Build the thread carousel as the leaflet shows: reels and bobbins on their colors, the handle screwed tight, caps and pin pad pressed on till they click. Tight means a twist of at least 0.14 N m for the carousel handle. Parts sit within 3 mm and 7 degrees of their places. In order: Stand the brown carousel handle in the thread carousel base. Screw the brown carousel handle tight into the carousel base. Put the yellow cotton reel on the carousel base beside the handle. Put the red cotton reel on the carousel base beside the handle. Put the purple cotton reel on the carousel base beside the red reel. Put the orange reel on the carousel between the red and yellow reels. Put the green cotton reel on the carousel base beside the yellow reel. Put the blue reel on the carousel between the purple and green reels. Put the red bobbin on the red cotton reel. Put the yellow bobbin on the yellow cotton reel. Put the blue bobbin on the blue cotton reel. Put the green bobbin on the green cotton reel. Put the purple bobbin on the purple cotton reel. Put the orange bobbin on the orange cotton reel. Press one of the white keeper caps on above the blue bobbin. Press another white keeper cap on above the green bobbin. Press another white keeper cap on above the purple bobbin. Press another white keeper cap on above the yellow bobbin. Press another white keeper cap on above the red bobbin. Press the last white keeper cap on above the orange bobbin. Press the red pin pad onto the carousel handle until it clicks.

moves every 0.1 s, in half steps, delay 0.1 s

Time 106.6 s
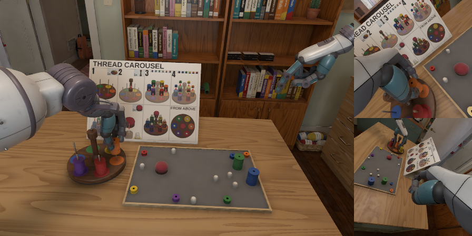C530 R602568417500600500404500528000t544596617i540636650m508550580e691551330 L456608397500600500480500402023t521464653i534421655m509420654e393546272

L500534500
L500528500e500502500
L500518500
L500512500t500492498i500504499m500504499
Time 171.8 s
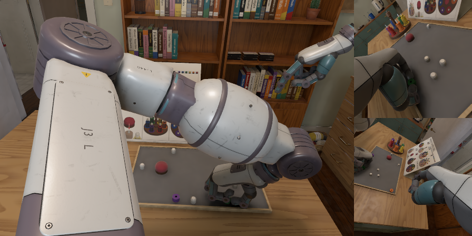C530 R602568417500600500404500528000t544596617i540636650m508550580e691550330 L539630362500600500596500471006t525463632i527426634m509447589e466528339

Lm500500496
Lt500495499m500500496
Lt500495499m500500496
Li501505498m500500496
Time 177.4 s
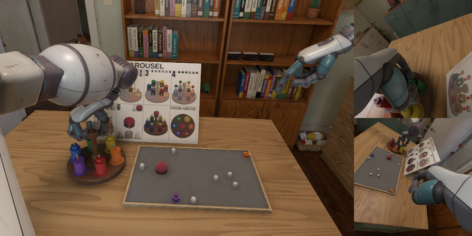C530 R602568417500600500404500528000t544596617i540636650m508550580e691550330 L432615410500600500585500552007t525462633i527426635m509444579e428533318

hold
Li500499500
Lt500501499i500499500
Lt500503500i500496500
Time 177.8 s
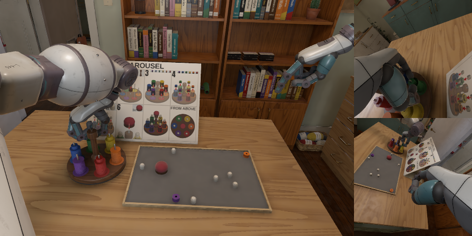C530 R602568417500600500404500528000t544596617i540636650m508550580e691550330 L432615410500600500585500552008t525463633i527425635m509444579e428533318

Lt500507500i499491500m500501504
Lt500505501i498490501m500502508
L500500500t500502500i498492501m500502509
Lt500498500i499499500m500501509
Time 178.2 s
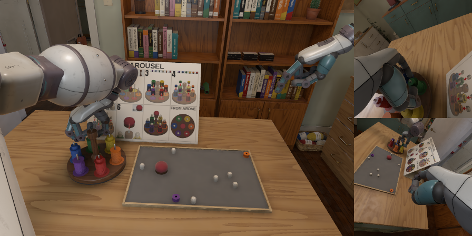C530 R602568417500600500404500528000t544596617i540636650m508550580e691550330 L432615410500600500585500552018t524469633i526415635m509446586e428533318

Li500502500m500500506
hold
Lm500499502
hold
L500498500
L500484500
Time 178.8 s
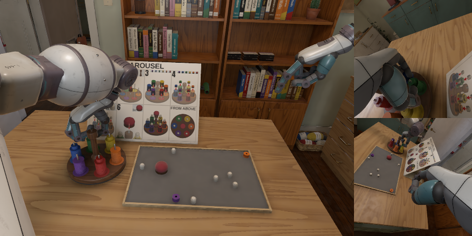C530 R602568417500600500404500528000t544596617i540636650m508550580e691550330 L432615410500600500585500552015t524467633i526417635m509445593e428533318

L500466500
L501446499e503472494
L503436497e504466493
L511434494500504500500e501464487
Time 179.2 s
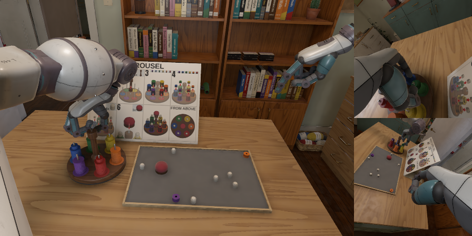C530 R602568417500600500404500528000t544596617i540636650m508550580e691550330 L432608410500600500585500552015t524467633i526417635m509445593e428528317

L519442488500510500500e495466482
L533452476500518500500
L548460466500524500500
L564472455499530499500
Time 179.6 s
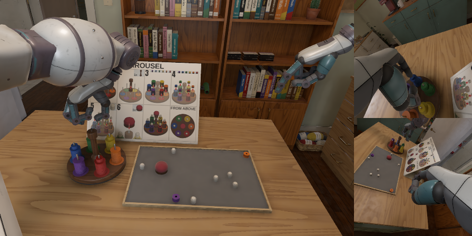C530 R602568417500600500404500528000t544596617i540636650m508550580e691550330 L437596407500600500590500544015t524467633i526417635m509445593e426522312

L573480451500536497500
L577492447498538496500e478478465
L577500447498538496500
L579506448497538497500
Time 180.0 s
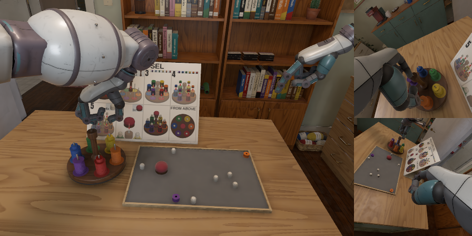C530 R602568417500600500404500528000t544596617i540636650m508550580e691550330 L452593397502600500598498521015t524467633i526417635m509445593e421517305

L579510448498538496500
L579514448498538496500e488494483
L579516445498540496500e491494486
L580518446500540497500e495494490
